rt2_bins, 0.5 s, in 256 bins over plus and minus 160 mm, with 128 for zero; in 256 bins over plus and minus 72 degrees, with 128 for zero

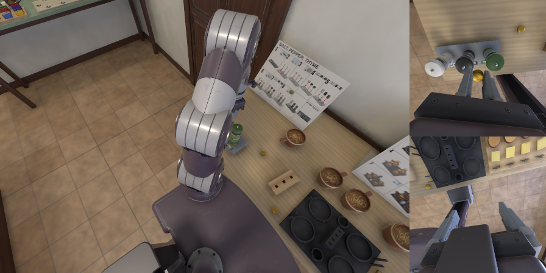R 240 -332 1173, 0 -1 -100, 0 -100 1, 94. L 346 377 1072, 1 -1 -100, -25 -97 1, 24. Base. Head 55 60. Camera -21 55 1692, 29 41 -87, 82 -57 0

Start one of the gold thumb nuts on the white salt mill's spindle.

0 128 128 128 128 128 128 0 115 184 128 128 128 164 224 128 128 128 128 128
